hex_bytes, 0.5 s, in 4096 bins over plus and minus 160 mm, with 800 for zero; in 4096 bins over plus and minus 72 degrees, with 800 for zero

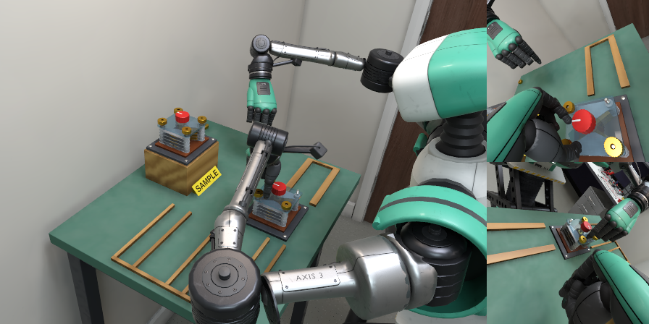R 104 606 1027, -1 100 0, 15 0 -99, 0, tips 21 44 80, 18 48 125, 6 44 74, -10 40 66, -23 39 60. L 105 625 803, 1 100 0, -9 0 -100, 17, tips 15 -24 124, 16 -68 125, 6 -44 75, -10 -40 66, -22 -39 59. Base. Camera 709, 5 57 82, 100 -8 0

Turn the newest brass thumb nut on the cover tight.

800800800800800800FFF8008008008008008008008008008008008008008008006199327FD800800800D4A7F67F28068008008008008008008008008008008008007FC800801
